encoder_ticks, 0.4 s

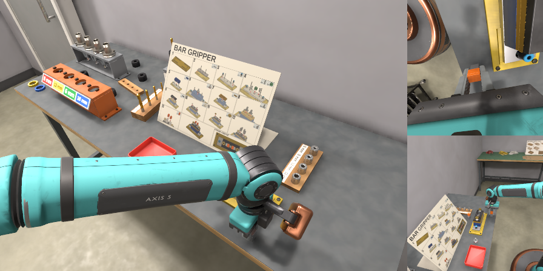R joints 48 -4 116 0 69 60, 416 -394 33, 0 0 -100, 95 -30 0, 23. Camera 90 -457 666, 66 32 -68, 37 -93 -9
2594,2001,3363,2049,2828,2727,23

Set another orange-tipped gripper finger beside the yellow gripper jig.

2596,2000,3365,2052,2824,2724,37
